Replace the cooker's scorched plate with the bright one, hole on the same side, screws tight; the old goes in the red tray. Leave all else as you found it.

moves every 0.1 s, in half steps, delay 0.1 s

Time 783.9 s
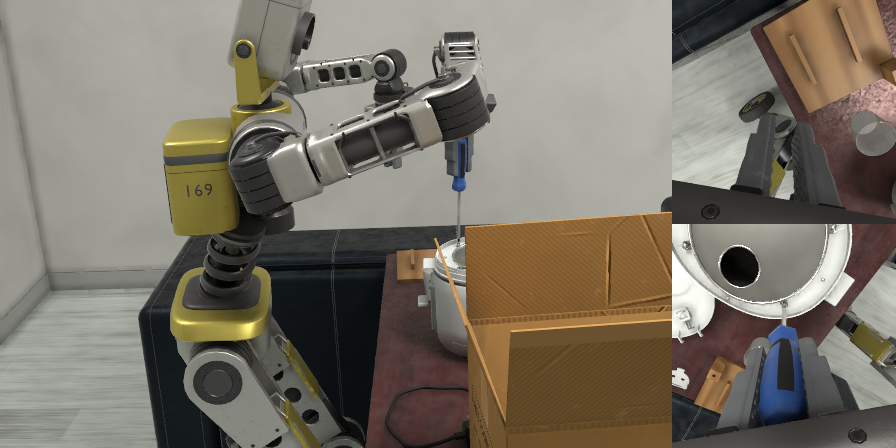C519 R544623667498600502430500428024e536577595 L518643754499600500572500431015e453599783

R499500502503390497500
R499500502503390499500
R499500502501390498500e503510505
R501500503503392497500
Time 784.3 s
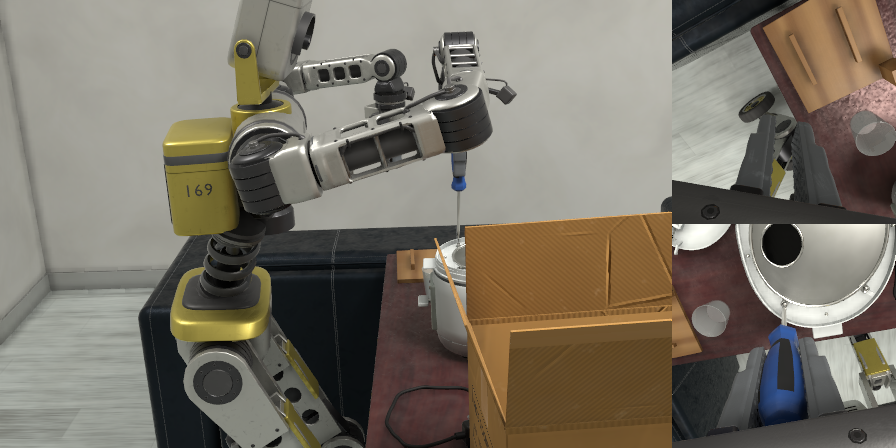C519 R544623667498600502505502400024e537581596 L518643754499600500572500431015e453599783

R500502500503402497500
R498502499501418498500
R500502500501452498500
R499504502500482500500
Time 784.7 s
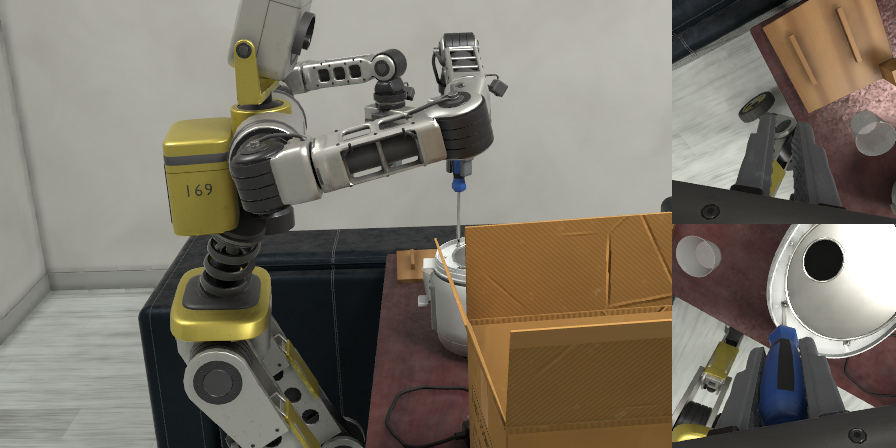C519 R544623668498600502573503431024e538584596 L518643754499600500572500431015e453599783

R500508500
R500510500
hold
hold
R502510501499512502500
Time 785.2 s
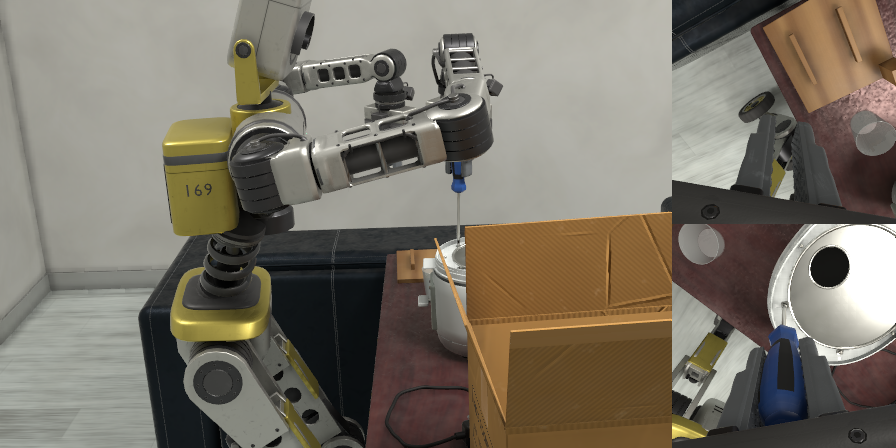C519 R544624668498600502575503434024e538584596 L518643754499600500572500431015e453599783

R501510503497520501500
R496510507493514496500
R490510512490508491500
R493510508492518493500
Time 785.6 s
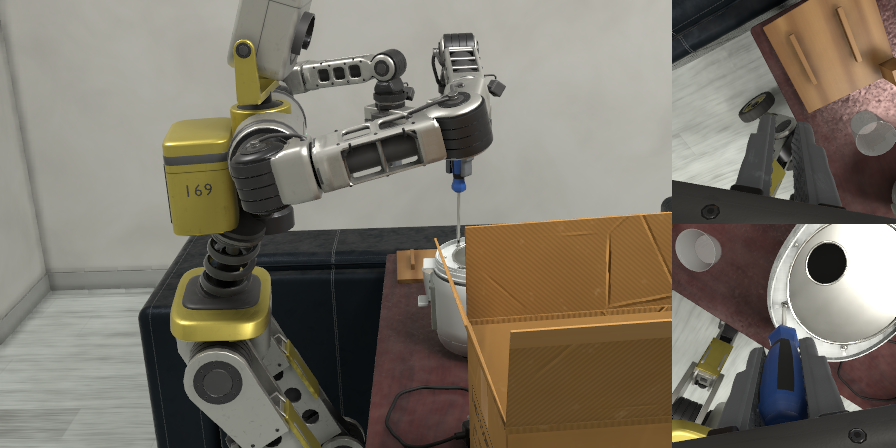C519 R544624668499600500569501428024e538583598 L518643754499600500572500431015e453599783

R499510502496530499500
R506510494505524506500
R510510487512516508500
R506510487509530505500
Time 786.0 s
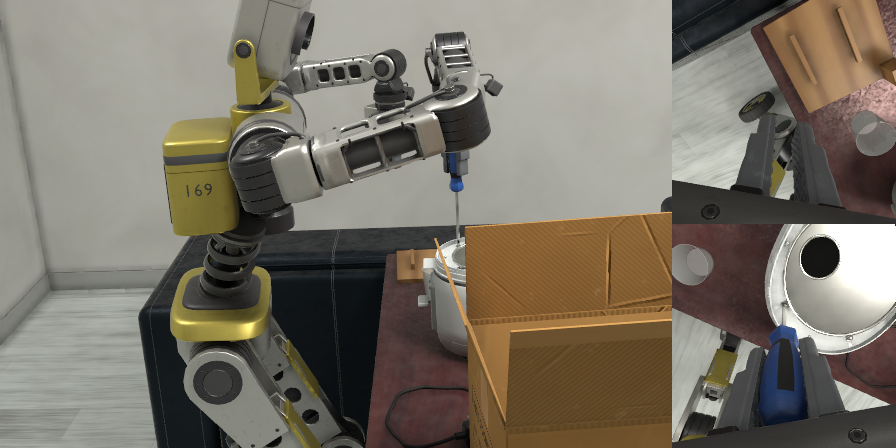C519 R543624669500600498558498419024e537582599 L518643754499600500572500431015e453599783

R501510496502546501500
R496510507492536498500
R494510513487518496500
R496510511489520496500
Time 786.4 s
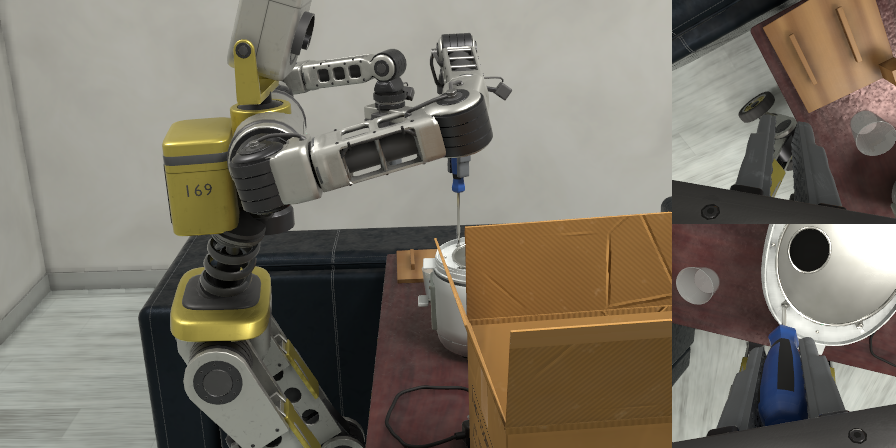C519 R544624669500600499536499407024e537581599 L518643754499600500572500431015e453599783

R501510503496530501500
R505510491507524504500
R503510482513516504500
R502510486510530501500e500502466
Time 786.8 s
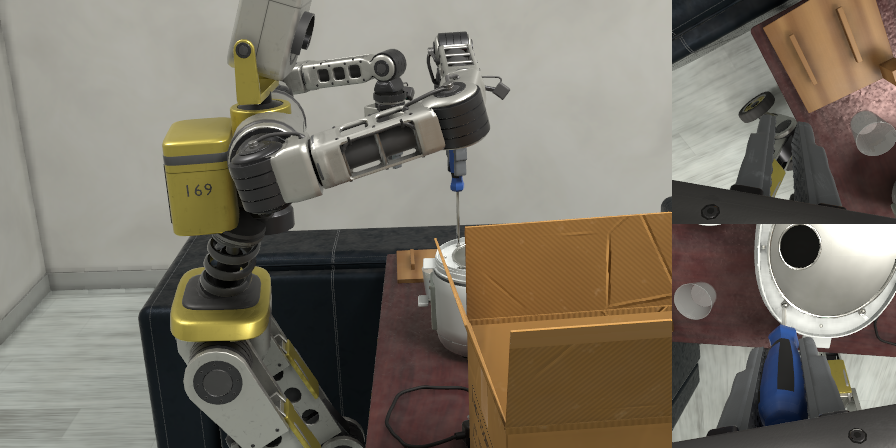C519 R544624669500600498523498403024e537581599 L518643754499600500572500431015e453599783

R499510496502548501500
R500510508492536500500
R499510516485516500500
R500510513487520500500
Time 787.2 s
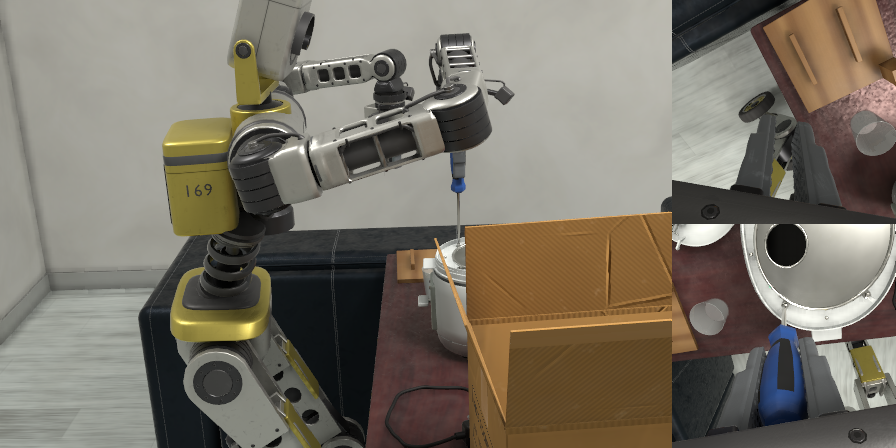C519 R544624668500600501499501400024e537580597 L518643754499600500572500431015e453599783

R501510503496532501500
R501510490508524500500
R499510483515514498500
R498510487509530499500
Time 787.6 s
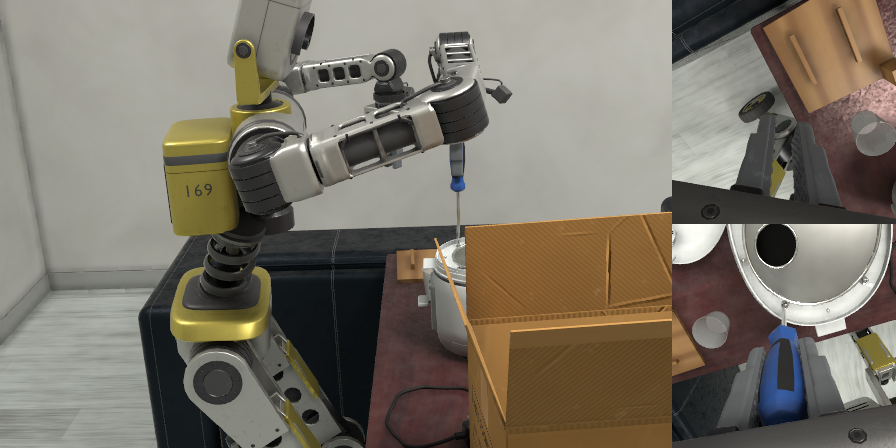C519 R544624669500600498484498401024e537579599 L518643754499600500572500431015e453599783

R499510497500548500500
R502510507491536503500
R505510512487518507500
R505510510490522505500
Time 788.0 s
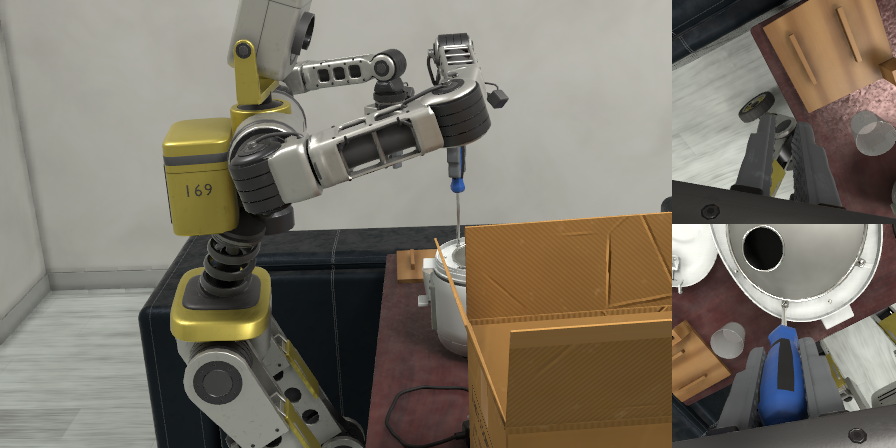C519 R544624668500600499461499408024e536578599 L518643754499600500572500431015e453599783

R501510503497530501500
R497510491506522495500
R492510485511514493500
R493510489508530494500
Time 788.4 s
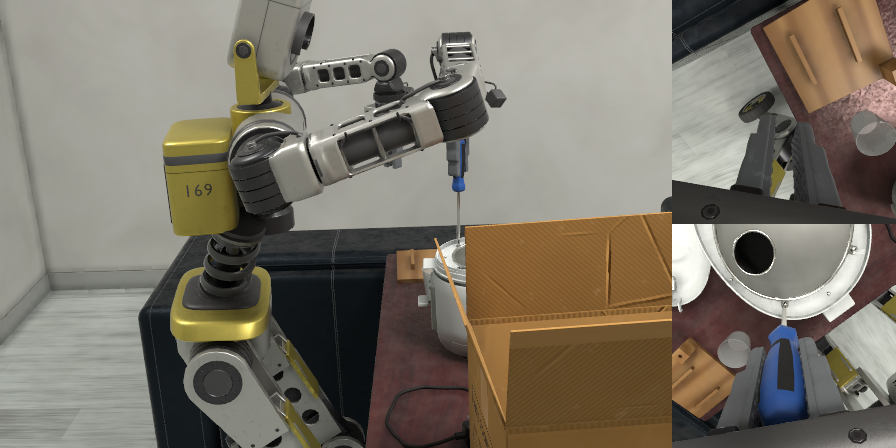C519 R544624669499600498448498415024e536577598 L518643754499600500572500431015e453599783

R497510497501548498500
R506510506494538506500
R511510512490516512500
R508510509491506508500
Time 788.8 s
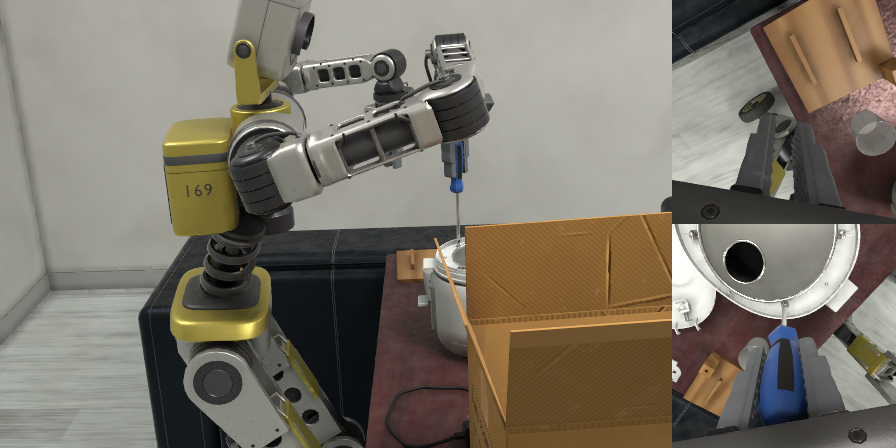C519 R543624668501600500429501430024e536577596 L518643754499600500572500431015e453599783

R501510503497512501500
R492510493504536495500e497490482
R487510490507564490500
R490510493504590493500
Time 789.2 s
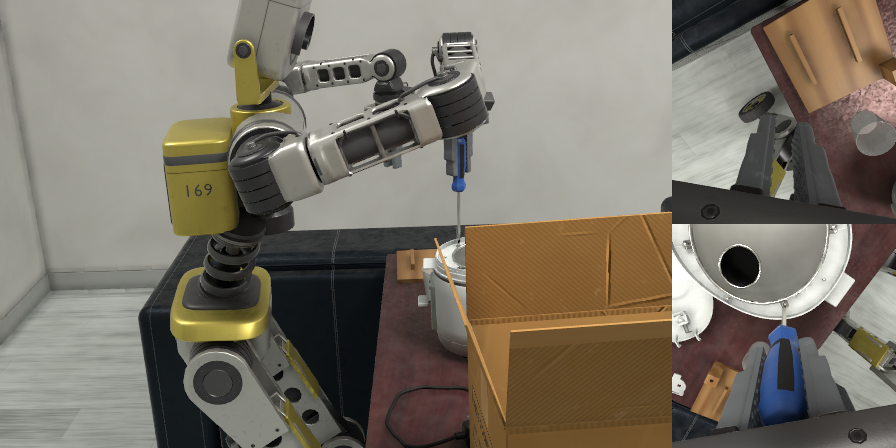C519 R544624669499600498420498440024e536575598 L518643754499600500572500431015e453599783

R496510499501608498500
R499510504499616502500
R499510504499618502500
R499510504500618500500e490476512
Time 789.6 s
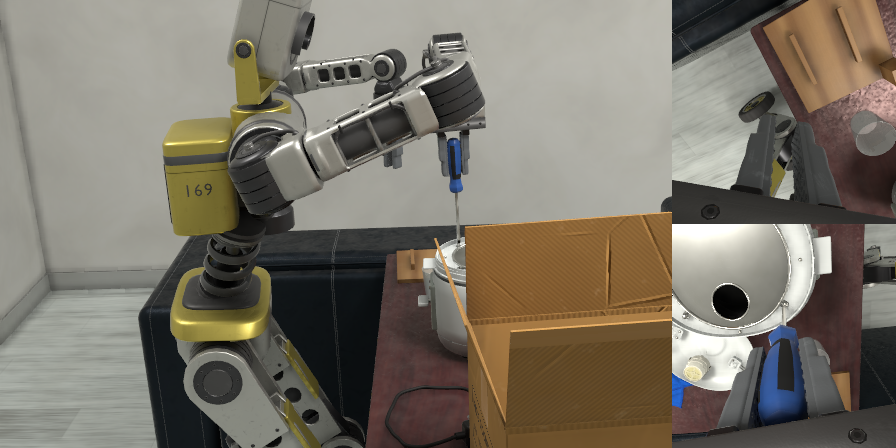C519 R543624668503600499400503509024e534571597 L518643754499600500572500431015e453599783

R501510504500618500500e488474511
R501510504500618500500
R501510504500610500500
R501510503500570500500
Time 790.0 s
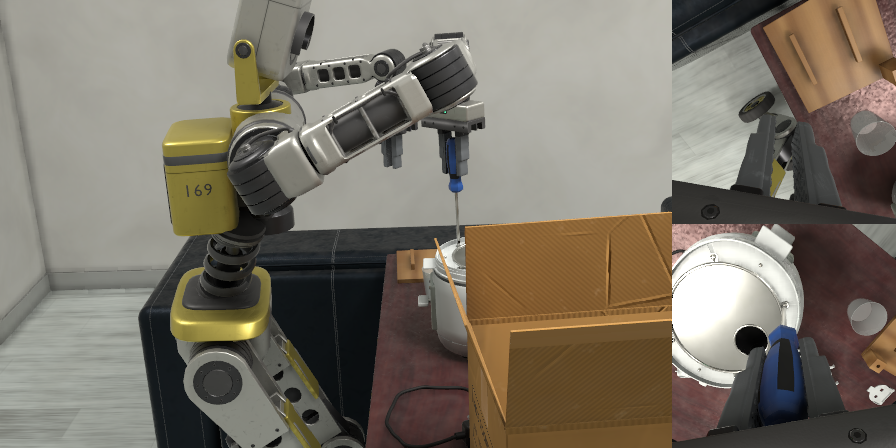C519 R543624669501600497442503581024e531566599 L518643754499600500572500431015e453599783

hold
R501510503502506501500
hold
hold
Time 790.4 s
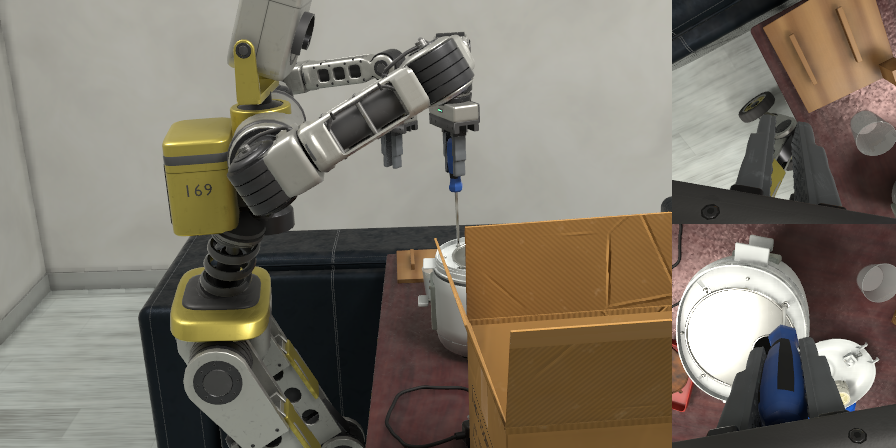C519 R543624669500600496469504595024e531564600 L518643754499600500572500431015e453599783

R501510503503548499500
R503510503503596499500
R503510503501614498500
R504510501501616498500
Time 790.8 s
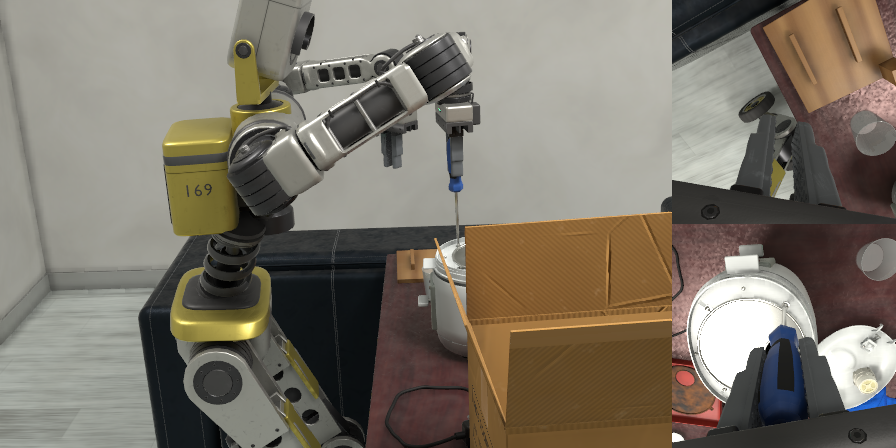C519 R543624669499600496502504600024e530562601 L518643754499600500572500431015e453599783

R504510501501618498500e482472505
R506510500501616498500
R504510499501602498500
R504510499501580498500
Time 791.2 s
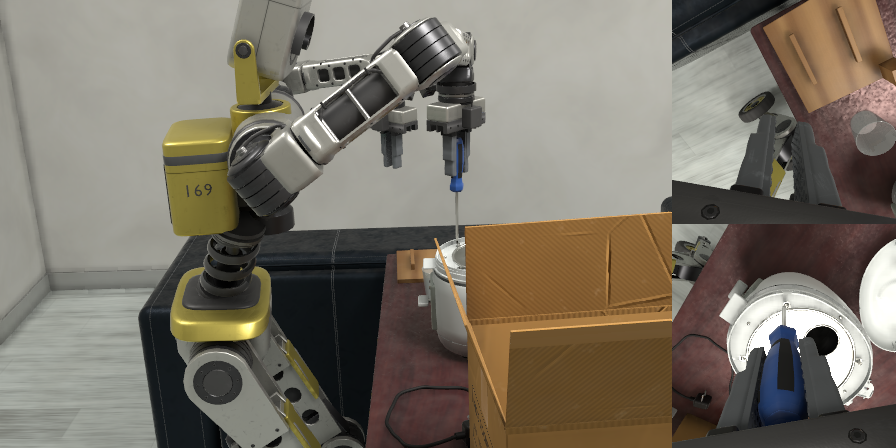C519 R543624669497600497576504564024e526557602 L518643754499600500572500431015e453599783

R504510499501548498500
hold
R502510501
hold
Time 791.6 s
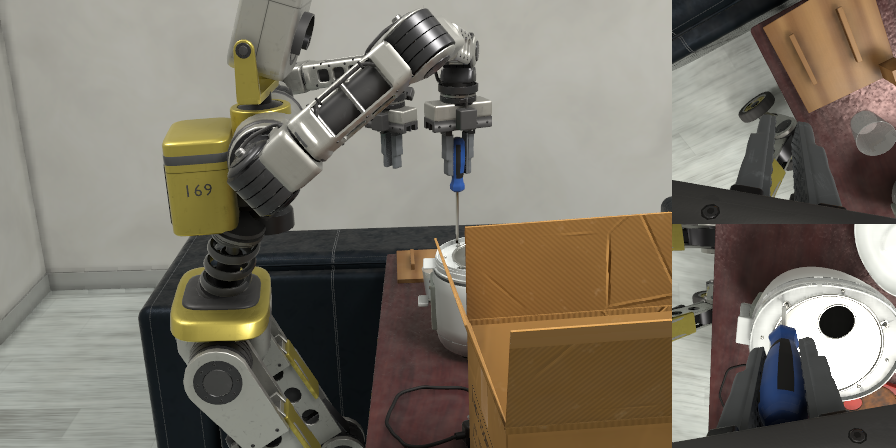C519 R544624669496600499595504531024e524554602 L518643754499600500572500431015e453599783

hold
R502502501501490498500
R502496501501474498500
R502494501502448501500
R498496499502424501500
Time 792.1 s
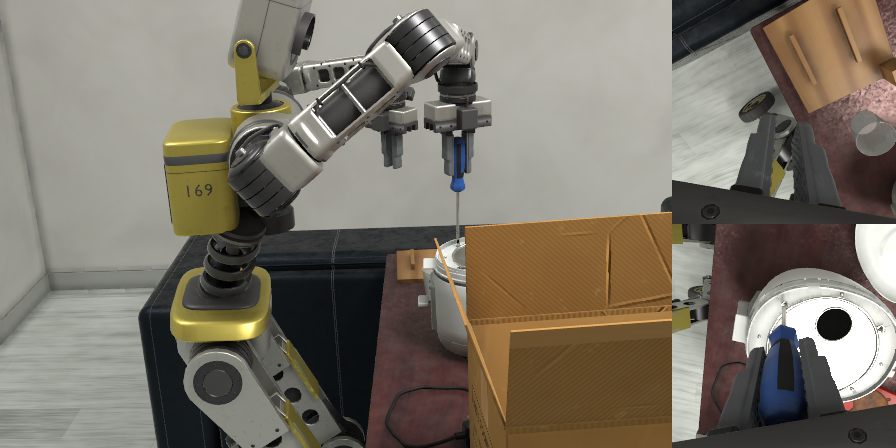C519 R544623669497600498592503540024e524554602 L518643754499600500572500431015e453599783

R501500498504406501500
R499500497504396501500
R499500497504390501500
R499500497504390501500
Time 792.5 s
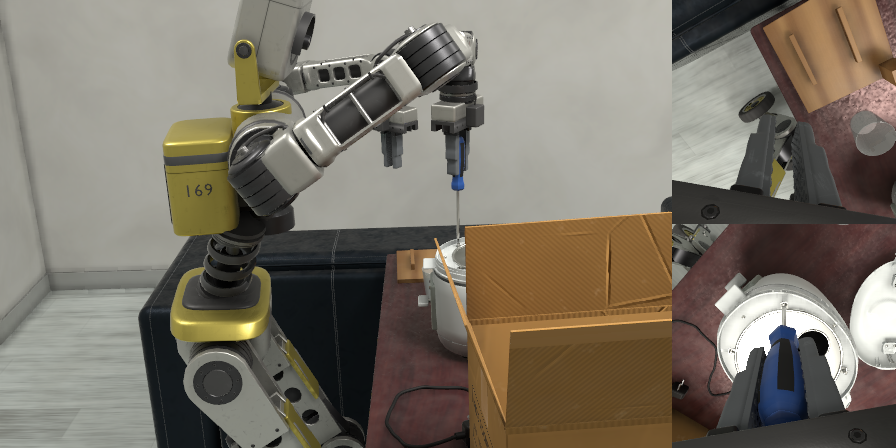C519 R544623669497600499538502592024e529561599 L518643754499600500572500431015e453599783

R501500496504390501500
R501500496504388501500
R501500498504388499500e511520493
R501500498504390499500
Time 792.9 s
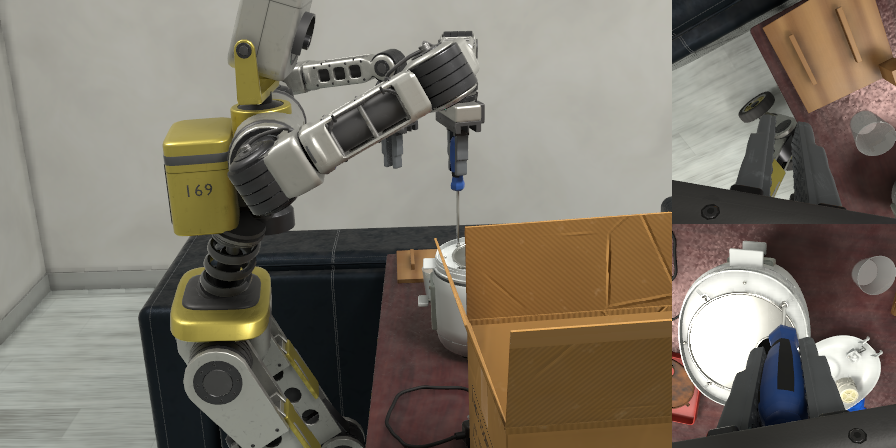C519 R544623668497600499467500595024e532566597 L518643754499600500572500431015e453599783

R501500498504390499500
R501502498504390501500
R501500498503388499500
R501500498504388499500
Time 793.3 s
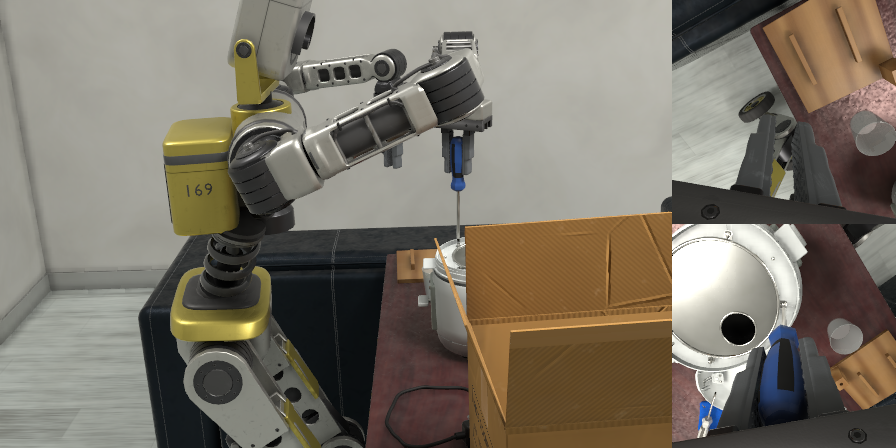C519 R544623668497600500409497541024e534571596 L518643754499600500572500431015e453599783

R501500498504390499500
R503500499504390499500
R503500499503388499500e504514499
R500500500503388499500
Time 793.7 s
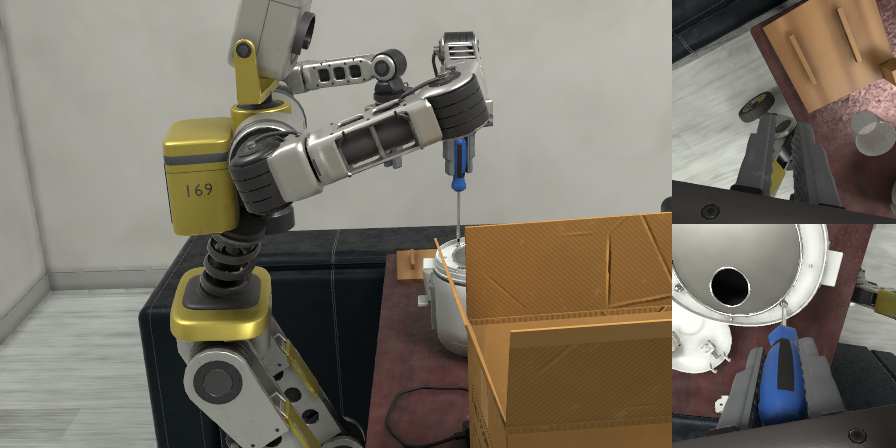C519 R544623667497600502408498460024e536576595 L518643754499600500572500431015e453599783

R499500502503390497500
R499500502505390497500
R500500500503388499500
R500500500503388499500
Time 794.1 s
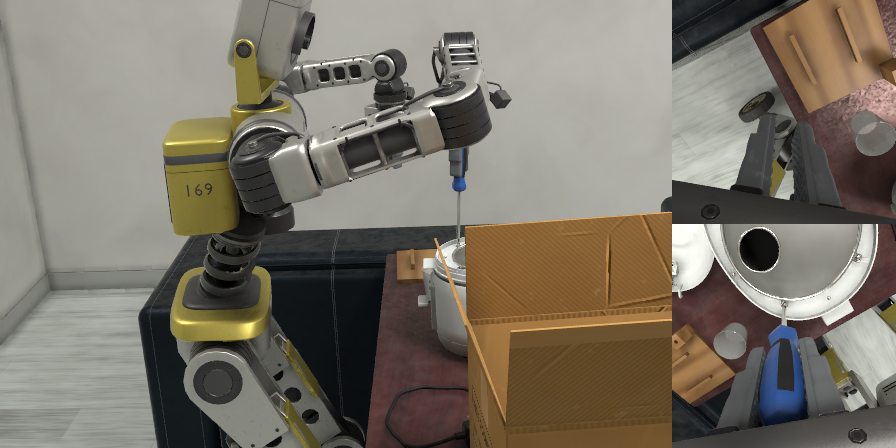C519 R544623667498600502467501406024e537580595 L518643754499600500572500431015e453599783

R499500502503390497500
R499500502503392497500
R499500502503402499500
R500502500501418498500
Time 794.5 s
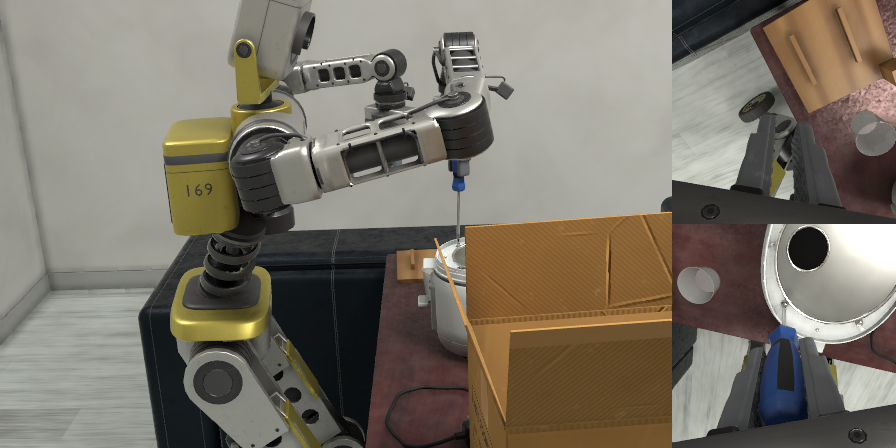C519 R544623668498600503547503412024e538584596 L518643754499600500572500431015e453599783

R500504500501450498500
R499504502
R499506502
R500508500
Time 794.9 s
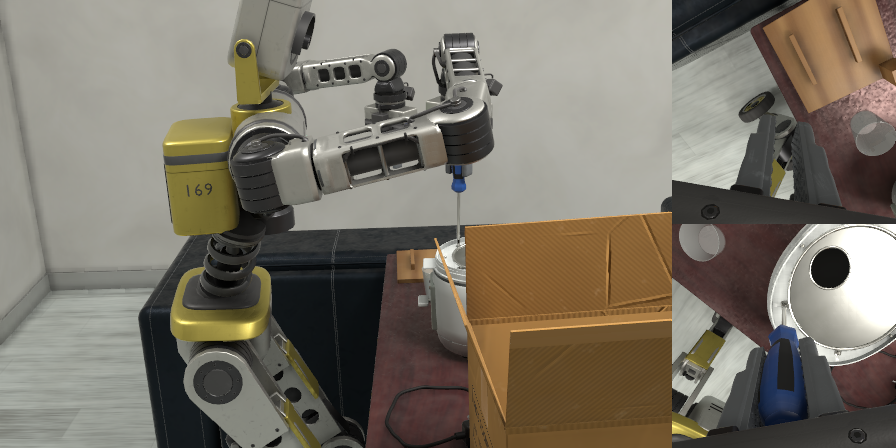C519 R544623668498600502577503436024e538585597 L518643754499600500572500431015e453599783

hold
R500510500
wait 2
R494510506495500496500e496484511
R490510512490504493500e493468523
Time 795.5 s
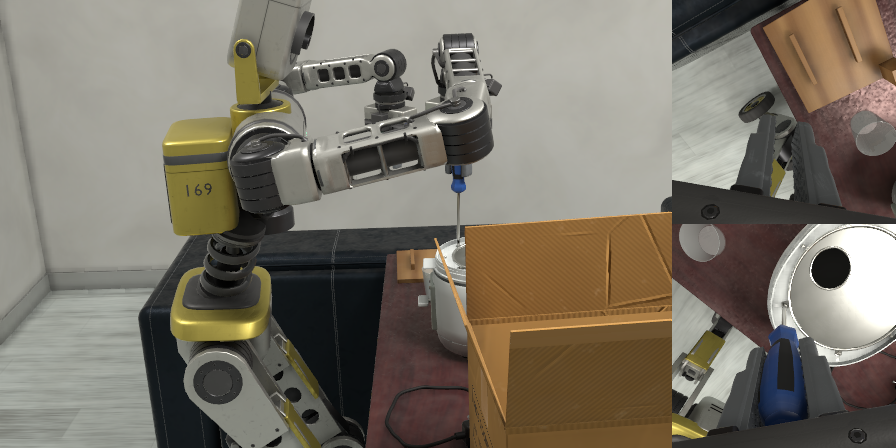C519 R544624668498600502577503436024e538585597 L518643754499600500572500431015e453599783

R493510510490520493500e492468519
R499510504496534499500e496484505
R506510494506526506500
R512510487512516510500
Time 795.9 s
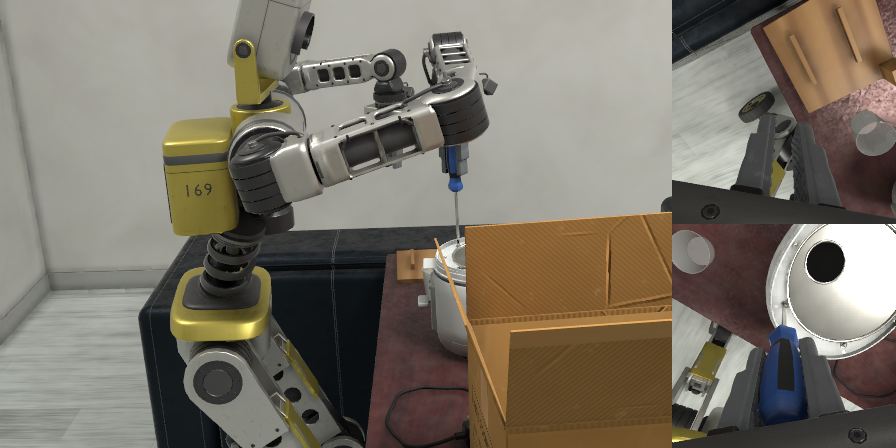C519 R543624669501600498566498425024e537579599 L518643754499600500572500431015e453599783

R508510488508532507500
R501510496501554503500
R496510507493542496500
R494510513487520494500
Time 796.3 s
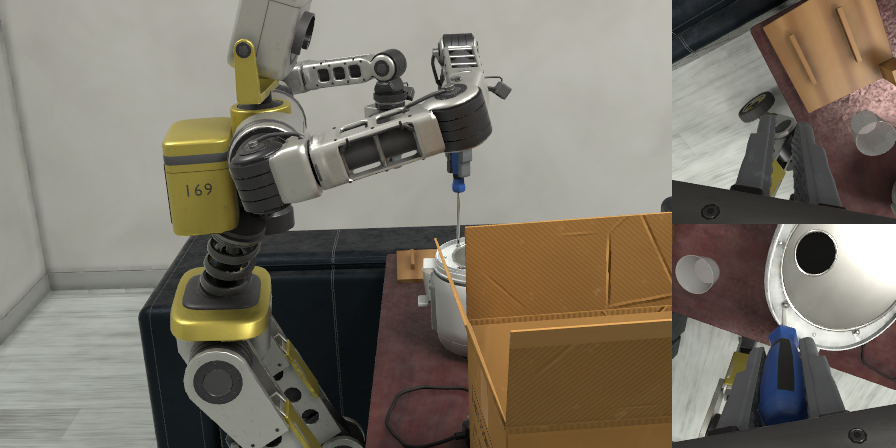C519 R544624668499600502545502411024e537580596 L518643754499600500572500431015e453599783

R496510511489518496500
R499510502496526499500
R503508490508522502500
R505508483513514504500
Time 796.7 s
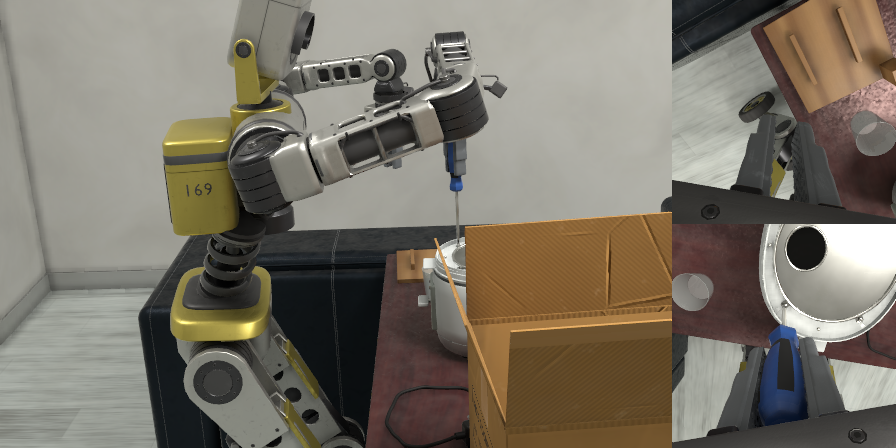C519 R543624670501600497532496405024e536578601 L518643754499600500572500431015e453599783

R504510487510532503500
R502510494501554503500
R500510506492542500500
R500510515485520500500
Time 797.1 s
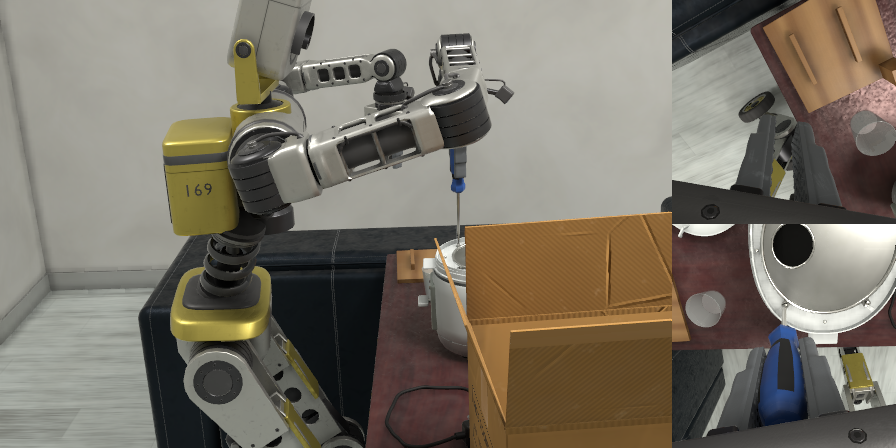C519 R544624668500600501505501400024e536578597 L518643754499600500572500431015e453599783

R500510513487520500500
R501510503496528501500
R499510489508522500500
R500508481515516500500
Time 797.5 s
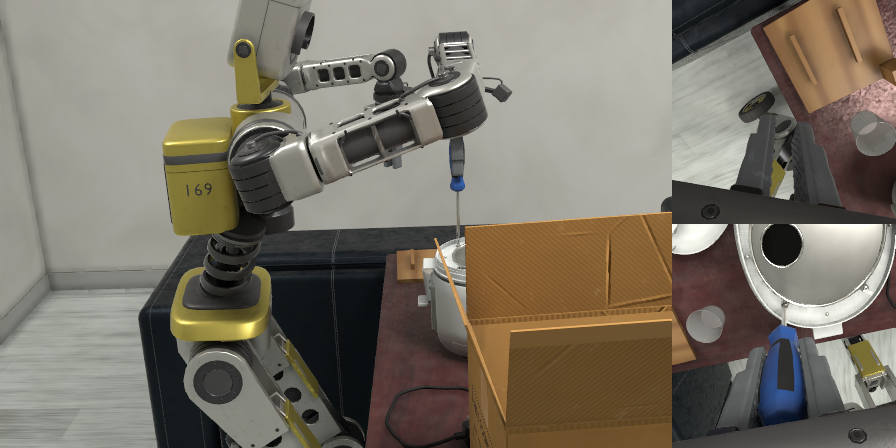C519 R544624670500600496492496400024e536577601 L518643754499600500572500431015e453599783

R498510485511534499500e498498466
R497510495502554501500e495488488
R501510509491542501500
R504510514486520506500
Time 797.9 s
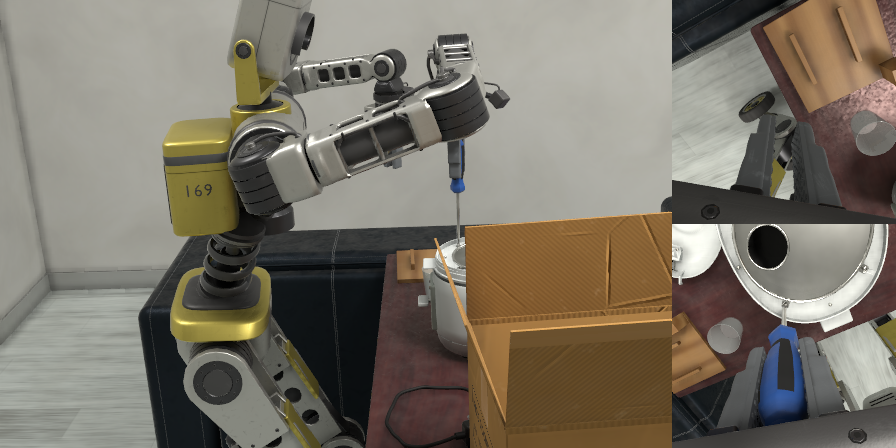C519 R543624667501600502466503406024e536576594 L518643754499600500572500431015e453599783

R505510510488518505500
R502510501497526501500
R497510491507522498500
R492508485512514495500
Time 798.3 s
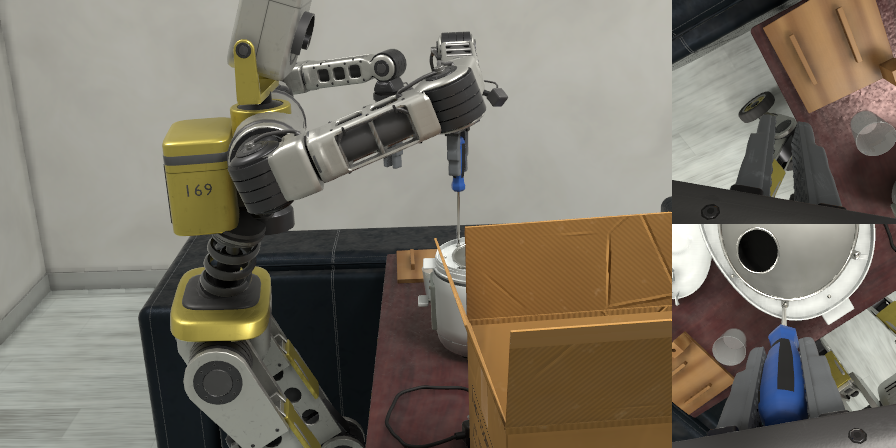C519 R544624669499600497453497412024e535574600 L518643754499600500572500431015e453599783

R493510489508532496500
R497510497500552500500
R505510506492542506500
R509510511489518509500
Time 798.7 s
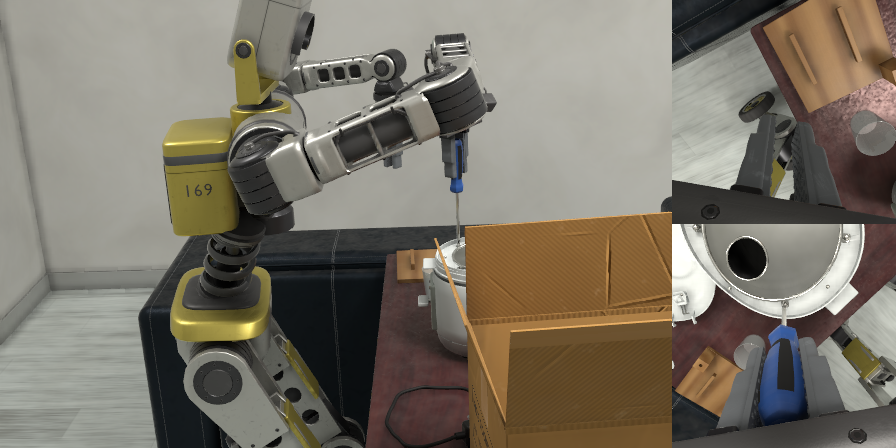C519 R543624668501600500431501428024e535573596 L518643754499600500572500431015e453599783

R508510507493506508500
R502510501499510504500
R494510494504536495500
R487508490507564490500
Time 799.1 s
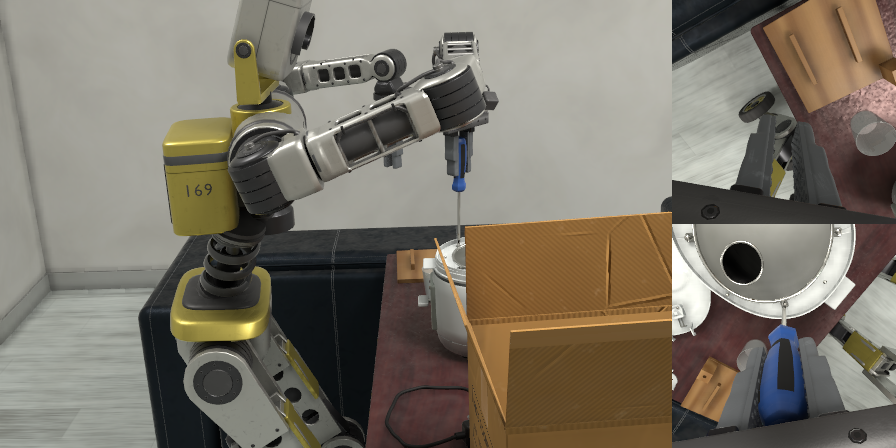C519 R544624669498600498426497433024e535573599 L518643754499600500572500431015e453599783

R490510493504590493500
R496510499501608498500
R499510504497616501500
R499510504499618502500
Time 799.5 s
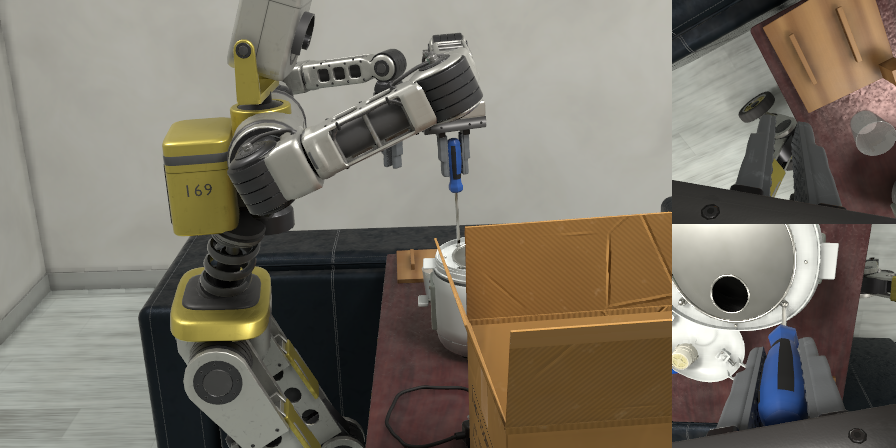C519 R542624668503600500400503495024e533569596 L518643754499600500572500431015e453599783

R499510504500620500500
R501510504500620500500
R501510504500618500500
R501510504500618500500
